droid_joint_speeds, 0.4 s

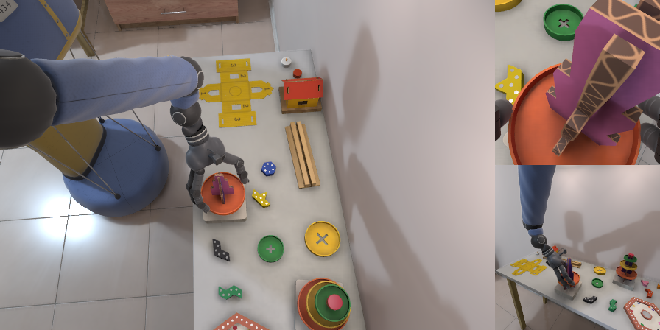R joints 114 23 -139 116 -71 -23 -50, 762 -285 100, 41 -42 -81, -65 -75 6, 121, tips 0 -73 176, 15 68 178, -15 71 177. Torso joints 704. Base. Camera 930 -605 1038, -11 40 -91, 97 24 -2

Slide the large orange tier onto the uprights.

[0.00, -0.01, 0.01, 0.02, -0.02, 0.00, 0.04, 0.11, 0.000, -0.023, 0.000, 0.000, 0.025, 0.000, 0.000, 0.024, 0.000, 0.000, 0.000, 0.000, 0.000]
